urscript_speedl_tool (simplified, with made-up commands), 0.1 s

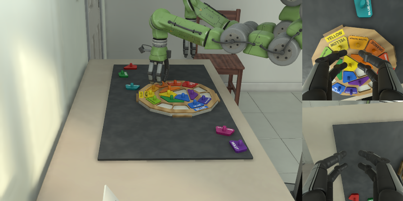R 202 542 1775, 1 100 0, 1 0 -100, 27, tips 18 -22 147, 18 22 147, -18 21 146, -18 -21 146. L 40 549 1414, 0 100 0, 40 0 92, 27, tips 18 21 146, 18 -21 147, -18 -21 146, -18 21 146. Base. Camera 632, 1 42 91, 100 -2 0

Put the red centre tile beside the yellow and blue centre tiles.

right: speedl(in_tool([-0.002, -0.092, 0.005, 0.00, 0.00, 0.00]), a=5)
right: rq_move(201)
right: set_thumb([0.000, 0.000, 0.000])
right: set_index([0.000, 0.000, 0.000])
right: set_middle([0.000, 0.000, 0.000])
right: set_ring([0.000, 0.000, 0.000])
left: speedl(in_tool([-0.031, -0.037, -0.011, 0.00, 0.00, -0.58]), a=5)
left: rq_move(202)
left: set_thumb([0.000, 0.000, 0.000])
left: set_index([0.000, 0.000, 0.000])
left: set_middle([0.000, 0.000, 0.000])
left: set_ring([0.000, 0.000, 0.000])
set_base([0.000, 0.000, 0.00])
